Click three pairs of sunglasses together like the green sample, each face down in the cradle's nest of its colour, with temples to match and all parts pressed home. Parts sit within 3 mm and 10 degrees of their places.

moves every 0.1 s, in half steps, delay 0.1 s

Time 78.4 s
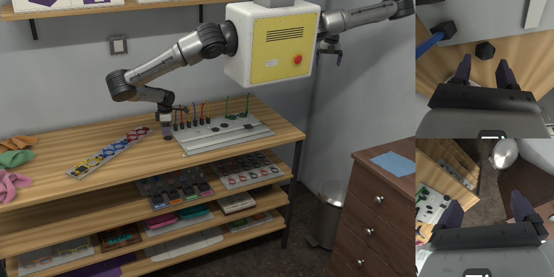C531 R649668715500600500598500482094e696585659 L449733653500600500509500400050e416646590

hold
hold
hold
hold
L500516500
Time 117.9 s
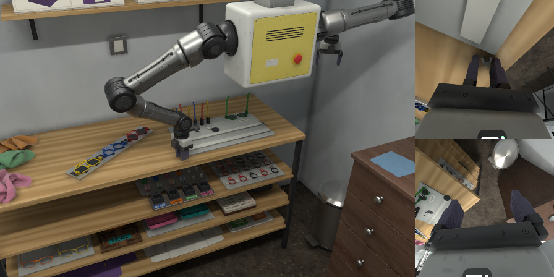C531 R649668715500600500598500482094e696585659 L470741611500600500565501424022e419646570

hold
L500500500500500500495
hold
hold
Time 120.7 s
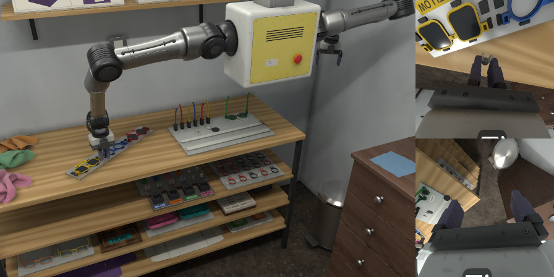C531 R649668715500600500598500482094e696585659 L386728589500600500585500553016e412612556

L444512484500472500500
L463516490500482500500
L483516495500490500500
L494514498
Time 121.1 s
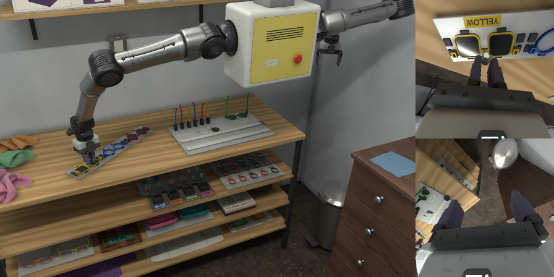C531 R649668715500600500598500482094e696585659 L373730586500600500571500571016e412618558

hold
hold
hold
hold
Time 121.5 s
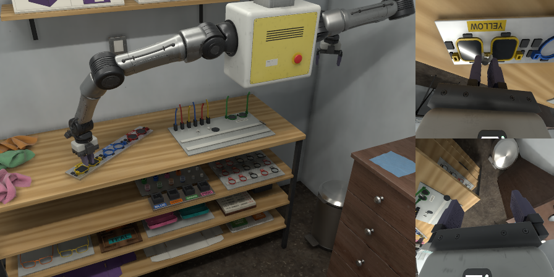C531 R649668715500600500598500482094e696585659 L372732585500600500570500572016e412619559

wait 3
L504508502496490498500
L506516502494482499500
L505518504496486500500
L500514500e497510512
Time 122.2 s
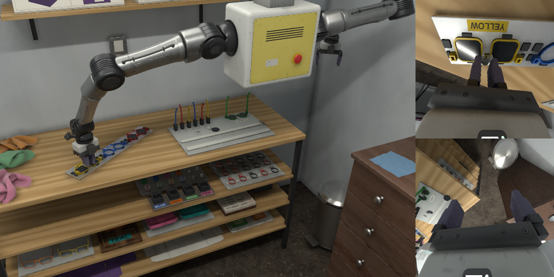C531 R649668715500600500598500482094e696585659 L373734586500600498564501577016e412621560

L499508497
L499506502
L500506500
L502508501
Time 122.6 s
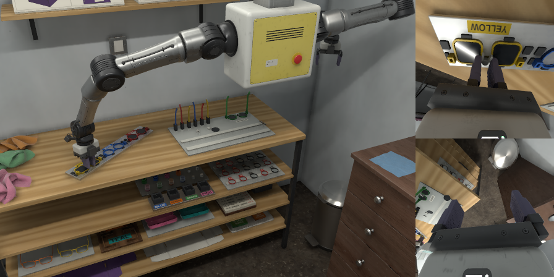C531 R649668715500600500598500482094e696585659 L373736586500600497563502578016e412622562

hold
hold
hold
L502502501501500498510
L502502501501500498509
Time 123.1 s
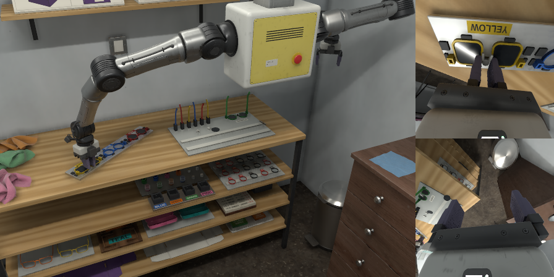C531 R649668715500600500598500482094e696585659 L373736585500600497563502578015e412623562

hold
hold
L498500499
hold
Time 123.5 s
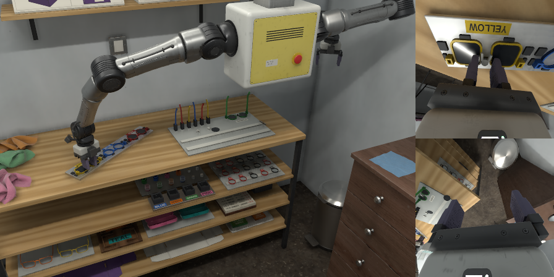C531 R649668715500600500598500482094e696585659 L373737586501600498563501578024e412623562

hold
hold
L500494500
L500484500
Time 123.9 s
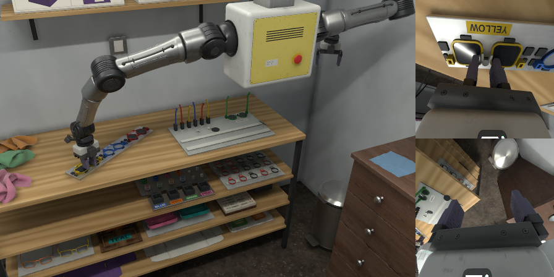C531 R649668715500600500598500482094e696585659 L373737586501600498563501578024e412623562

L502480510
L506488527504500502500
L506500531
L506510520504500502500
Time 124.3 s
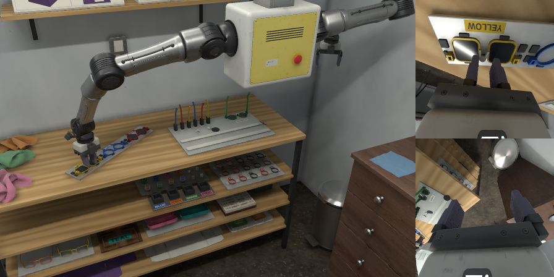C531 R649668715500600500598500482094e696585659 L373734588500600499563501578024e412621561

L503512508
hold
hold
L504508506501502498504
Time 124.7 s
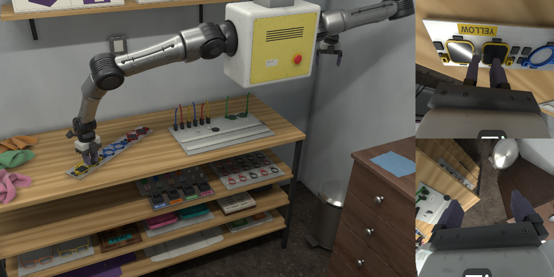C531 R649668715500600500598500482094e696585659 L374734590499600500563501578025e412621561

L502502505
L502494501
L501488494
L496482483
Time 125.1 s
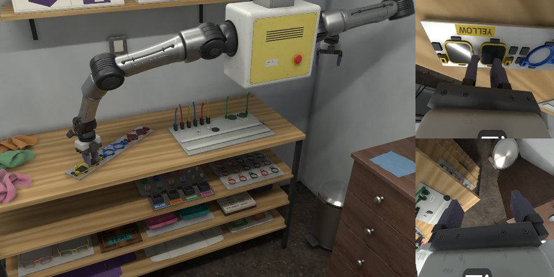C531 R649668715500600500598500482094e696585659 L374733591500600500563500577029e412621561

L494484480
L495490481
L497496486
L499498493
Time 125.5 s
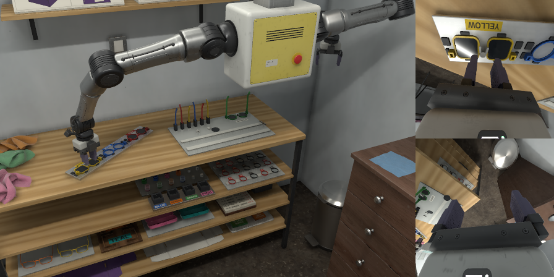C531 R649668715500600500598500482094e696585659 L373730587500600500564500577029e412618559

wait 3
L500500500
hold
hold
L497502501497496497500
L494504504492492492500
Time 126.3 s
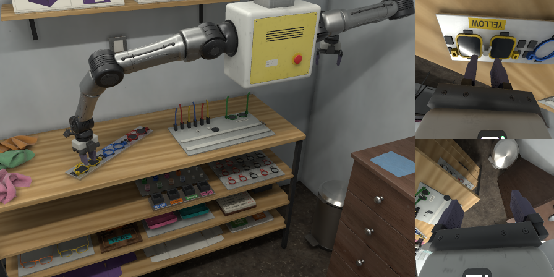C531 R649668715500600500598500482094e696585659 L373730586500600500563500577029e412617559

L494504508490488487500
L492504509488486486500
L492506509487486486500
L492506509487486486500
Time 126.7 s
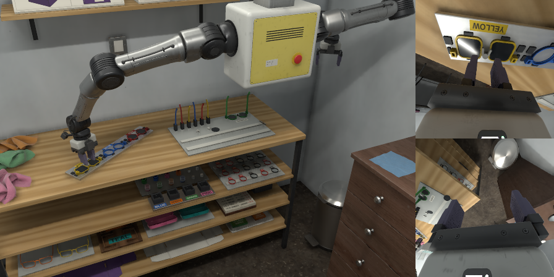C531 R649668715500600500598500482094e696585659 L371731587508599494557500582029e412622562

L492510508486486487500
L496514505487488490500
L499518502492494492500
L503520497
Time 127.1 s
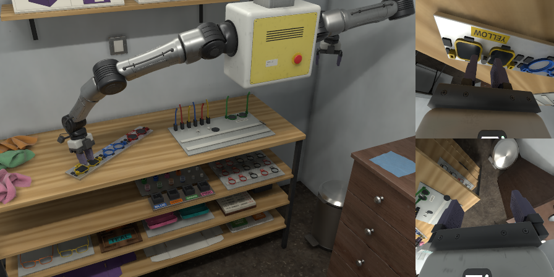C531 R649668715500600500598500482094e696585659 L370733589519597486549504587029e412629569

L502514496
L501506498
hold
hold
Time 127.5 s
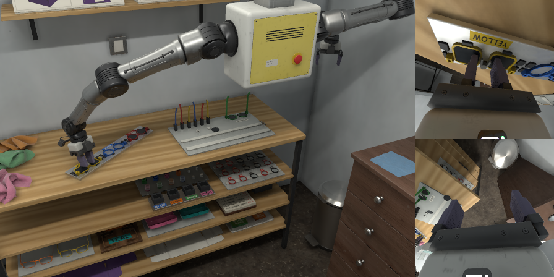C531 R649668715500600500598500482094e696585659 L370736588520597485549504587029e412633571

L501500498499500502495
hold
L500500500500500500500
hold
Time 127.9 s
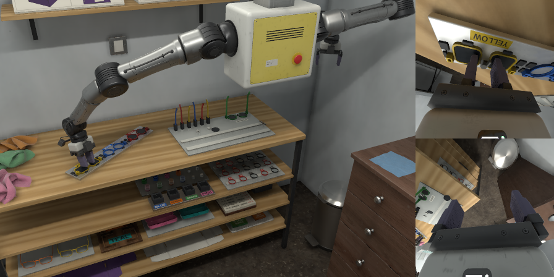C531 R649668715500600500598500482094e696585659 L370736588520597484549504587029e412632570

L499500502500500500495
L500500500
L500500500500500500495
hold
